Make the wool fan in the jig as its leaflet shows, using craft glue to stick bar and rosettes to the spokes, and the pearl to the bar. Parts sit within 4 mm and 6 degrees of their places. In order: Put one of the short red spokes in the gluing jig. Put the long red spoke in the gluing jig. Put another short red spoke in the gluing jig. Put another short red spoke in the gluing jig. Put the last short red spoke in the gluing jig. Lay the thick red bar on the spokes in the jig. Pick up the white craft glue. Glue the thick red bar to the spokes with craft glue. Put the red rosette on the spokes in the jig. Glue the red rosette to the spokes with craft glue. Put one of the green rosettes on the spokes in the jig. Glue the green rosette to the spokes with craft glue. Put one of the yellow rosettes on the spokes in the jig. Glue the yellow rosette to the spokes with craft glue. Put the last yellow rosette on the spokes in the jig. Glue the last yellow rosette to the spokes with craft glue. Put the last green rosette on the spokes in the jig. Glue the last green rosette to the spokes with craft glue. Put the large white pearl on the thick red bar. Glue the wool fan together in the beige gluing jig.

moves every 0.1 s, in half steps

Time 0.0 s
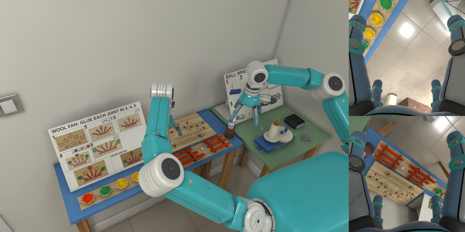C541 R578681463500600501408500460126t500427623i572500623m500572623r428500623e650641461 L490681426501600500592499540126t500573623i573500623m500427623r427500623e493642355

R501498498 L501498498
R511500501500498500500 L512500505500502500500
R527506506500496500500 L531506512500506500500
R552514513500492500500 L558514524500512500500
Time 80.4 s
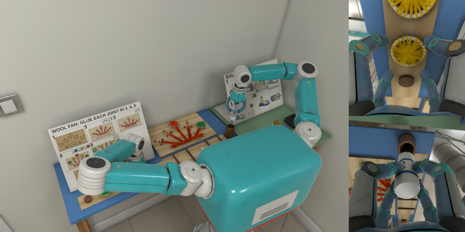C541 R582714513500600500483500402026t500480623i520500623m500520623r480500623e654659515 L461751437501600500402501521067t500540623i541500623m500460623r460500624e440668374

Ri483505492r517505492 L500502500501502502500t500495500i495500500m500505500r506500500
Ri483505492r517505492 L498510501
Ri483505492r517505492 L496514501t500495500i495500500m500505500
Ri483505492r517505492 L498510499t500494500i495500500m500505500r506500500
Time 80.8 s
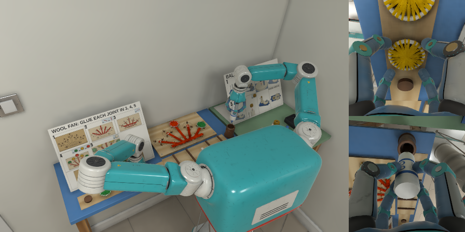C541 R582714513500600500483500402026t500480623i520500623m500520623r480500623e654659515 L460754437500600500402500522057t500535623i536500623m500464623r465500624e440668375

Ri483505492r517505492 L499506498t500494500i494500500m500505500r506500500
Ri483505492r517505492 Lt500494500i494500500m500505500r506500500
Ri483505492r517505492 Lt500499500i499500500m500501500
Ri483505492r517505492 Lt500497499i496500499m500504499r505500499
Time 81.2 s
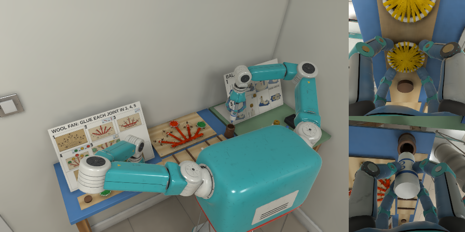C541 R582714513500600500483500402026t500480623i520500623m500520623r480500623e654659515 L460754437500600501402500522052t500532624i534500624m500466624r468500624e440669375

Ri483505492r517505492 L502494499r505500498
Ri483505492r517505492 L501482498
Ri483505492r517505492 L510472505r504500499
Ri483505492r517505492 L527464519
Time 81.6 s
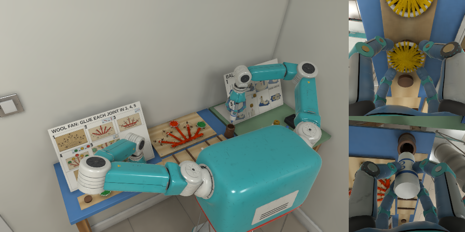C541 R582714513500600500483500402026t500480623i520500623m500520623r480500623e654659515 L461751438500600501402500522051t500531623i533500624m500467623r469500623e440668375

Ri483505492r517505492 L550466539e501474558
Ri483505492r517505492 L574476557498500501500e501472598
Ri483505492r517505492 L590486569e507476625
Ri483505492r517505492 L595496572e517482633
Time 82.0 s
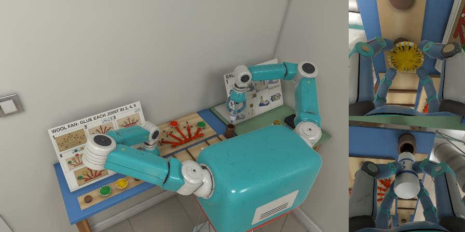C541 R582714513500600500482500402026t500480623i520500623m500520623r480500623e654659515 L478747451500600500402500522051t500531623i533500624m500467623r469500624e441663394

Ri483505492r517505492 L592498576e530486633
Ri483505492r517505492 L588498582502498499500e541492628
Ri483505492r517505492 L579498589
Ri483505492r517505492 L567498597
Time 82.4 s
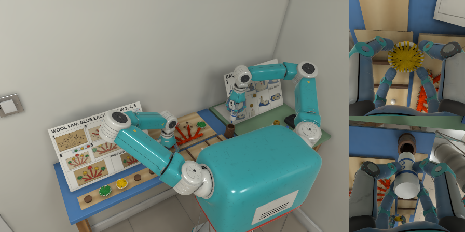C541 R582714513500600500483500402026t500480623i520500623m500520623r480500623e654659515 L494747467500600500402500521051t500531623i533500623m500467623r469500624e449661421

Ri483505492r517505492 L559496603
Ri483505492r517505492 L553496607
Ri483505492r517505492 L552498608500498500500
Ri483505492r517505492 L550498608
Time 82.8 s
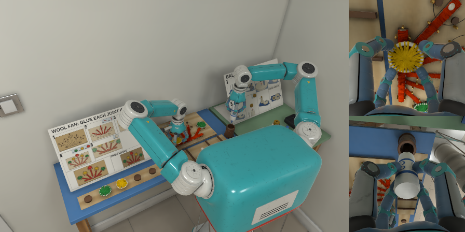C541 R582714513500600500483500402026t500480623i520500623m500520623r480500623e654659515 L508747493500600499402500520050t500531623i533500623m500467623r469500624e462665441

Ri483505492r517505492 L550498608
Ri483505492r517505492 L548496609
Ri483505492r517505492 L547498605
Ri483505492r517505492 L542500598
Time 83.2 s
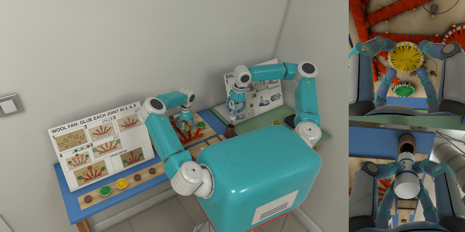C541 R582714513500600500483500402026t500480623i520500623m500520623r480500623e654659515 L518747517500600499402500520050t500531623i533500623m500467623r469500624e479672456

Ri483505492r517505492 L535506581
Ri483505492r517505492 L526510559
Ri483505492r517505492 L515510535
Ri483505492r517505492 L505504515
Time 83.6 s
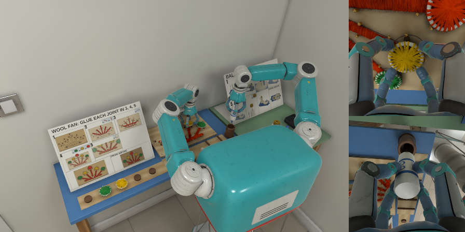C541 R582714513500600500483500402026t500480623i520500623m500520623r480500623e654659515 L523749528500600499402500520050t500531623i533500623m500467623r469500624e494680463

Ri483505492r517505492 L501498502502498499500
Ri483505492r517505492 L499496498
Ri483505492r517505492
Ri483505492r517505492 L498500501502500501500
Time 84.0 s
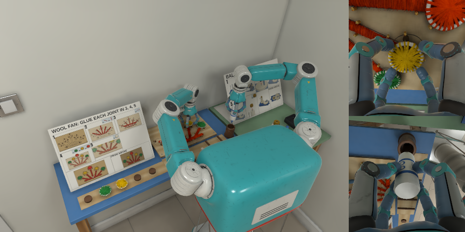C541 R582714513500600500483500402026t500480623i520500623m500520623r480500623e654659515 L523749528500600500402500519050t500531623i533500623m500467623r469500624e494680464

Ri483505492r517505492 L494506500
Ri483505492r517505492 L494510500502498499500
Ri483505492r517505492 L498510499
Ri483505492r517505492 L502508499
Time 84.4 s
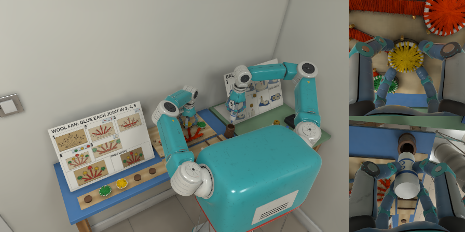C541 R582714513500600500483500402026t500480623i520500623m500520623r480500623e654659515 L522752528500600501402500519050t500531623i533500623m500467623r469500624e493681463

Ri483505492r517505492 L501506498
Ri483505492r517505492 L501504498i495500499m501504499r503500499
Ri484505492r517505492
Ri484505492r517505492
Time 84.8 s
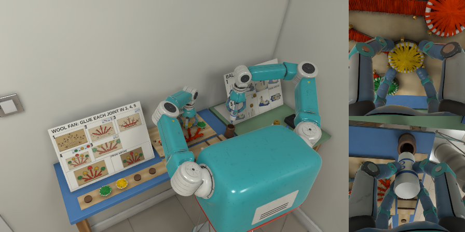C541 R582714513500600500483500402026t500480623i520500623m500520623r480500623e654659515 L522753528500600501402500519050t500531623i533500623m500467623r469500623e493682464

Ri484505492r517505492
Ri483505492r517505492
Ri483505492r517505492 Lt500499500i498500500m501502500r501500500
Ri483505492r517505492 L499496498t500501500i500500501m500500501r501500500
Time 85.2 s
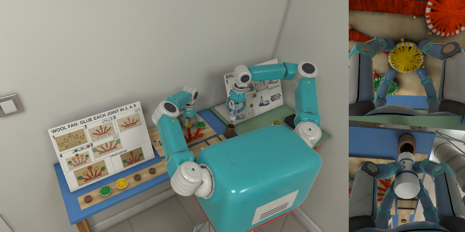C541 R582714513500600500483500402026t500480623i520500623m500520623r480500623e654659515 L522753528500600501402500519050t500531623i533500623m500467623r469500624e493682464

Ri484505492r517505492 Lt500502500i502500500m500498500r498500500
Ri484505492r517505492 Lt500503500i503500500m500497500r497500500
Ri484505492r517505492 L499490498t500504500i505500500m500496500r496500500
Ri484505492r517505492 L501480498t500508500i510500500m500493500r492500500
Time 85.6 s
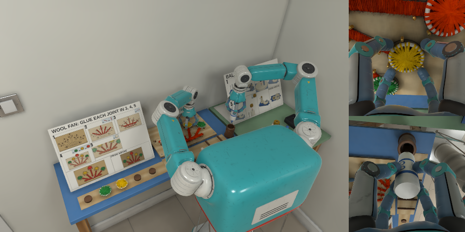C541 R582714513500600500483500402026t500480623i520500623m500520623r480500623e654659515 L522752528500600501402500519058t500535624i535500624m500464623r466500624e493682463

Ri484505492r517505492 L495474485t500506500m500495500
Ri484505492r517505492 L486476460i504500500
Ri484505492r517505492 L471482432
Ri484505492r517505492 L458490404e414452451
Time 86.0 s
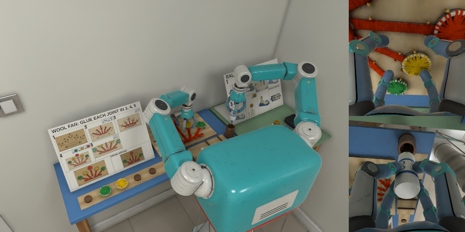C541 R582714513500600500483500402026t500480623i520500623m500520623r480500623e654659515 L517748518500600501402500519066t500540623i541500624m500460623r460500624e484675459

Ri484505492r517505492 L454494389e412450439
Ri484505493r517505492 L451496381498502501500
Ri484505493r517505492 L451498381
Ri484505492r517505492 L452498383
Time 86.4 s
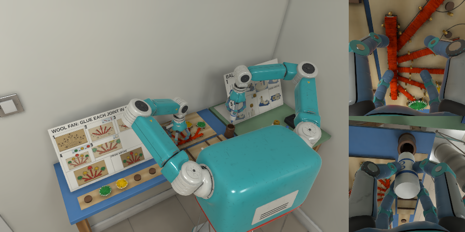C541 R582714513500600500483500402026t500480623i520500623m500520623r480500623e654659515 L507748493500600501402499519067t500540623i541500624m500460623r460500624e465666445

Ri483505492r517505492 L452498383
Ri483505492r517505492 L450498384
Ri484505492r517505492 L445498387
Ri484505492r517505492 L436498394500502500500
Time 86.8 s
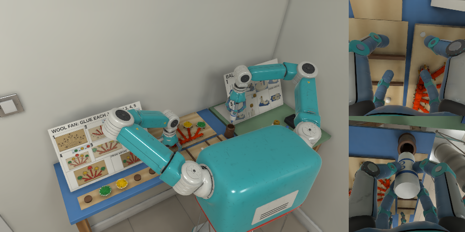C541 R582714513500600500483500402026t500480623i520500623m500520623r480500623e654659515 L497748472500600501402500519067t500540623i541500624m500460623r460500624e451662425

Ri484505492r517505492 L424498402e450498384
Ri484505492r517505492 L413500412e458502377
Ri484505493r517505492 L407498420
Ri484505493r517505492 L403498423
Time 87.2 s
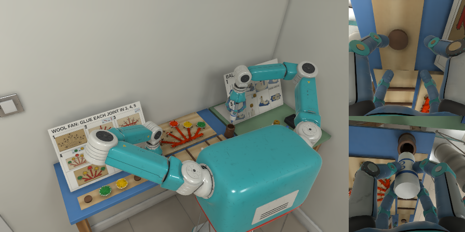C541 R582714513500600500483500402026t500480623i520500623m500520623r480500623e654659515 L476748450500600502402500520067t500540623i541500624m500460623r460500624e441663398

Ri484505492r517505492 L402498425498502501500
Ri483505492r517505492 L400498426
Ri483505492r517505492 L403500429
Ri484505492r517505492 L409502434
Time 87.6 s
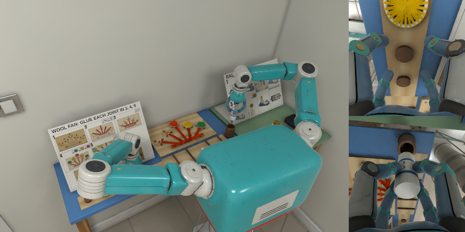C541 R582714513500600500483500402026t500480623i520500623m500520623r480500623e654659515 L455749434500600501402500521067t500540623i541500624m500460623r460500624e441668371

Ri484505492r517505492 L425508445
Ri484505492r517505492 L446514460
Ri484505492r517505492 L470514476
Ri484505493r517505492 L489506491
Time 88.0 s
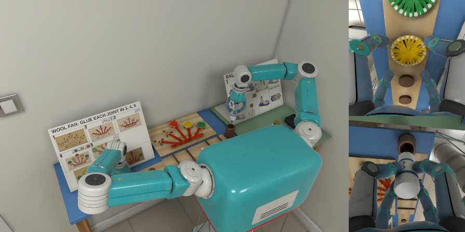C541 R582714513500600500483500402026t500480623i520500623m500520623r480500623e654659515 L444752427500600501402500521067t500540623i541500624m500460623r460500624e444670360

Ri484505493r517505492 L498498499
Ri484505493r517505492 L500496500
Ri484505492r517505492
Ri484505492r517505492 L500502500t500495500i495500500m500505500r506500500
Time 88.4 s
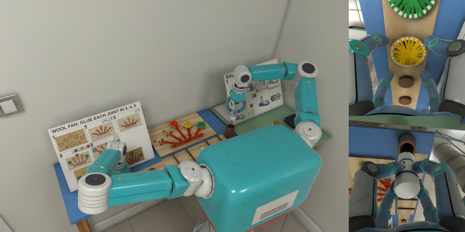C541 R582714513500600500483500402026t500480623i520500623m500520623r480500623e654659515 L444752427500600501402500521066t500540623i541500624m500460623r460500624e444670360

Ri484505492r517505492 L496508501500502500500
Ri484505492r517505492 L494510500t500494500i494500500m500505500
Ri484505493r517505492 L496508499t500494500i494500500m500505500r506500500
Ri484505493r517505492 L499506498t500494500i494500500m500506500r506500500
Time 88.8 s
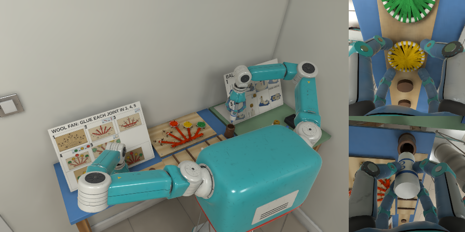C541 R582714513500600500483500402026t500480623i520500623m500520623r480500623e654659515 L443754427500600501402500522055t500534624i535500624m500465623r465500624e443670361

Ri484505493r517505492 Lt500494500i494500500m500506500r506500500
Ri484505492r517505492 Lt500498499i498500499m500502499r502500499
Ri484505492r517505492 Lt500497498i495500498m500504498r505500498
Ri484505492r517505492 L502494499
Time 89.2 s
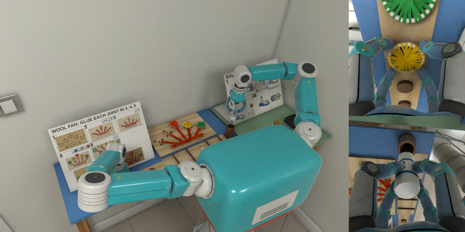C541 R582714513500600500483500402026t500480623i520500623m500520623r480500623e654659515 L443754427500600501402500522051t500531623i533500623m500467623r468500623e443670361

Ri484505492r517505492 L502482499t500497499m500504499
Ri484505493r517505492 L510470505i496500499r504500499
Ri484505493r517505492 L526464515500502500500
Ri484505493r517505492 L550468533
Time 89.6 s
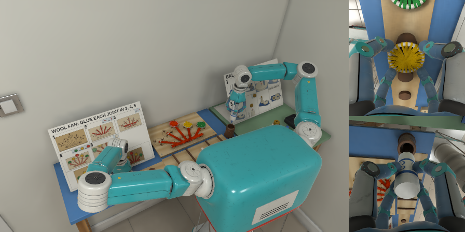C541 R582714513500600500483500402026t500480623i520500623m500520623r480500623e654659515 L447748430500600501403500522051t500531623i532500623m500467623r468500623e443670361

Ri484505492r517505492 L575478553500502500500
Ri484505492r517505492 L588488563500502500500e484476591
Ri484505492r517505492 L593494566500504500500e488470606
Ri484505493r517505492 L595494565500504500500e496474616
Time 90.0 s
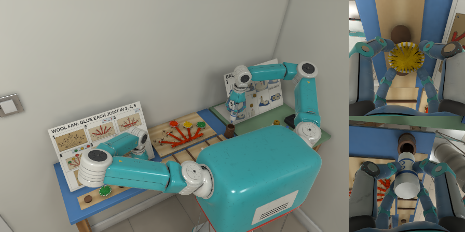C541 R581714513500600500483500402026t500480623i520500623m500520623r480500623e654659515 L463747442500600501403499524051t500531623i532500623m500467623r468500623e440665379

Ri484505493r517505492 L595498565e504478622
Ri484505493r517505492 L593498566499502498500
Ri484505492r517505492 L590496571
Ri484505492r517505492 L580496578502504499500
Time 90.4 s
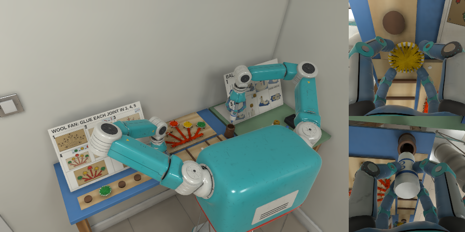C541 R582714513500600500482500402026t500480623i520500623m500520623r480500623e654659515 L486746459500600500403500526050t500531623i532500623m500467623r468500623e443661406

Ri484505492r517505492 L565496589502504499500
Ri484505493r517505492 L545498601
Ri484505493r517505492 L527498609500502500500
Ri484505493r517505492 L511498612500504500500e542514577
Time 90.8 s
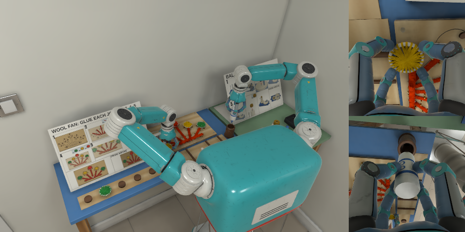C541 R582714513500600500483500402026t500480623i520500623m500520623r480500623e654659515 L494746481500600500404500528050t500531623i532500623m500467623r468500623e452662428

Ri484505493m500481490r517505492 L501496613502504499500e542518569
Ri484505492r517505492 L498498609e543524564
Ri484505492r517505492 L498500603502502499500
Ri484505492r517505492 L498506584
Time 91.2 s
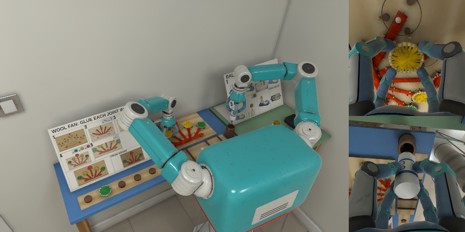C541 R582714513500600500483500402026t500480623i520500623m500519623r480500623e654659515 L494747504501600500405501530050t500531623i532500623m500467623r468500623e462667442

Ri484505493r517505492 L500510561502502499500
Ri484505493r517505492 L500510535
Ri484505493r517505492
Ri484505493r517505492
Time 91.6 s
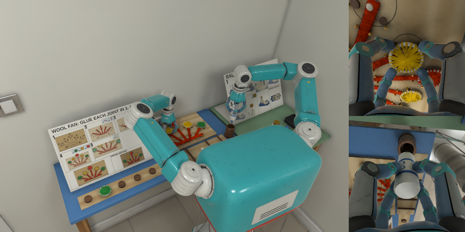C541 R582714513500600500483500402026t500480623i520500623m500519623r480500623e654659515 L494749511501600500405501531050t500531623i532500623m500467623r468500623e467672448

Ri484505493r517505492 L499496498
Ri484505493r517505492 L500496500501500502500
Ri484505493r517505492
Ri484505493r517505492
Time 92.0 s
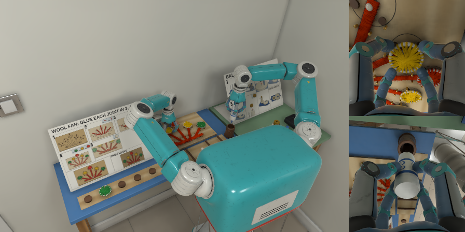C541 R582714513500600500483500402026t500480623i520500623m500519623r480500623e654659515 L494749511500600500405500531050t500531623i532500623m500467623r468500623e467672448

Ri484505493r517505492 L498500499
Ri484505493r517505492 L496506499
Ri484505493r517505492 L496512501
Ri484505493r517505492 L498514501
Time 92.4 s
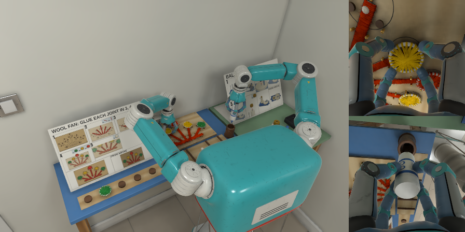C541 R582714513500600500483500402026t500480623i520500623m500519623r480500623e654659515 L493751512500600500405500531050t500531623i532500623m500467623r468500623e467673449

Ri484505493r517505492 L500510500
Ri484505493r517505492 L501506498
Ri484505493r517505492 L501504498
Ri484505493r517505492
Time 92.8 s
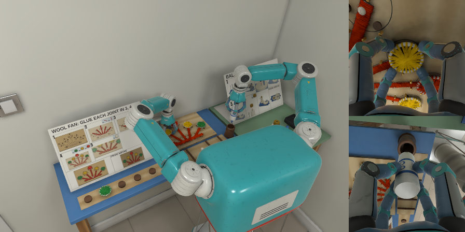C541 R582714513500600500483500402026t500480623i520500623m500519623r480500623e654659515 L493753512500600500405500531050t500531623i532500623m500467623r469500623e467674449

Ri484505493r517505492
Ri484505493r517505492
Ri484505493r517505492
Ri484505493r517505492 Lt500499500i498500500m500502500r502500500
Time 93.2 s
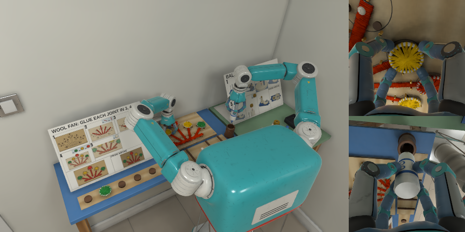C541 R582714513500600500483500402026t500480623i520500623m500519623r480500623e654659515 L493753512500600500405500531050t500531623i532500623m500468623r468500623e467674449

Ri484505493r517505492 L501496498t500499500i499500500m500500501r501500500
Ri484505493r517505492 Lt500502500i502500500m500498500r498500500
Ri484505493r517505492 Lt500503500i503500500m500497500r497500500
Ri484505493r517505492 L499490498t500504500i504500500m500496500r496500500
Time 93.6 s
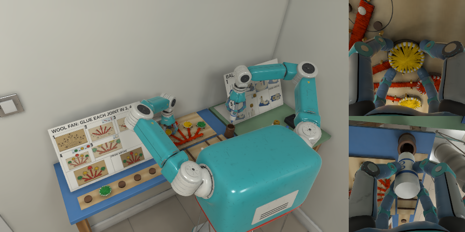C541 R582714513500600500483500402026t500480623i520500623m500519623r480500623e654659515 L493753511500600500405500531054t500533623i534500623m500466623r466500623e467674449

Ri484505493r517504492 L499480498t500507500i506500500m500492500r493500500
Ri484505493r517504492 L502474485m500494500
Ri484505493r517504492 L502476460
Ri484505493r517504492 L501482427500498500500t500502500m500499500
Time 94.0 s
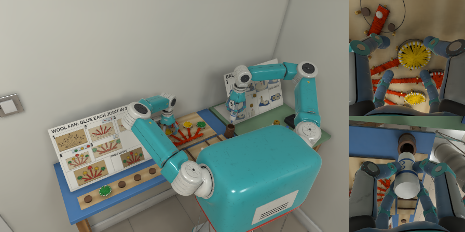C541 R582714513500600500483500402026t500480623i520500623m500519623r480500623e654659515 L493749506500600501405500531066t500539623i539500623m500460623r461500623e464671446

Ri484504493r517504493 L502490397
Ri483504493r517504493 L504494382500498500500i501500500
Ri484504493m500482491r517504492 L503496378500496500500
Ri484504493r517504492 L496498378
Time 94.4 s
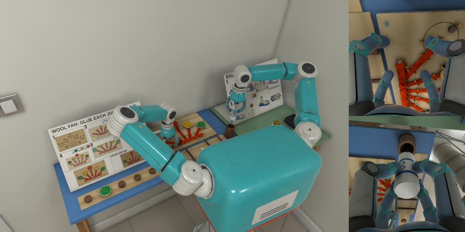C541 R582714513500600500483500402026t500480623i520500623m500519623r480500623e654659515 L494748481500600501404499529067t500540623i540500623m500460623r460500623e454664432

Ri484504493r517504492 L486498379e460478418
Ri484504493r517504492 L466498387498498499500
Ri484504493r517504492 L442498398
Ri484504493r517504492 L423500411498498501500
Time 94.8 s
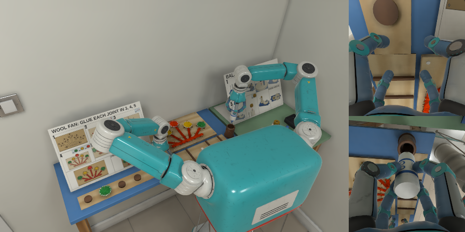C541 R582714513500600500483500402026t500480623i520500623m500519623r480500623e654659515 L484748458500600501404500527067t500540623i540500623m500460623r460500623e445661411

Ri484504493r517504492 L409498421500496500500
Ri484504493r517504492 L405496427
Ri484504493r517504492 L401498430498498501500
Ri484504493r517504492 L401498430498498501500
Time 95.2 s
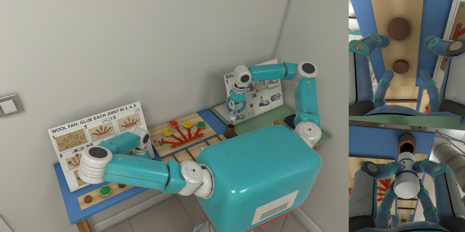C541 R581714513500600500483500402026t500480623i520500623m500519623r480500623e654659515 L463748442501600500403501525067t500540623i540500623m500460623r460500623e440666383

Ri484504493r517504492 L400498432
Ri484504493r517504492 L402498432501498502500
Ri484504493r517504492 L402498432501496502500
Ri484504493r517504492 L404500433
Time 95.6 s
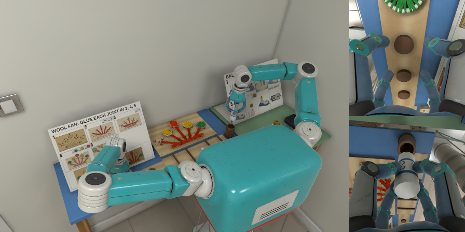C541 R582714513500600500483500402026t500480623i520500623m500519623r480500623e654659515 L441748427500600501403500523067t500540623i540500623m500460623r460500623e444670361

Ri484504493r517504492 L411502439500498500500
Ri484504493r517504492 L426508449e514514464
Ri484504493r517504492 L447514464
Ri484504493r517504492 L468512478499498502500
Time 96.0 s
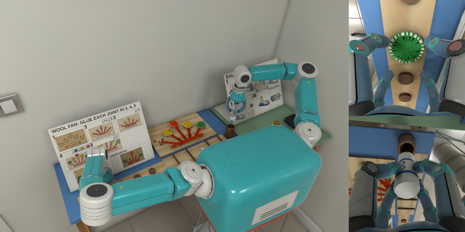C541 R581714513500600500483500402026t500480623i520500623m500519623r480500623e654659515 L427751418501600501403501522067t500540623i540500623m500460623r460500623e447672353

Ri484504493r517504492
Ri484504493r517504492
Ri484504493r517504492 L502498499
Ri483504493r517504492
Ri483504493r517504492
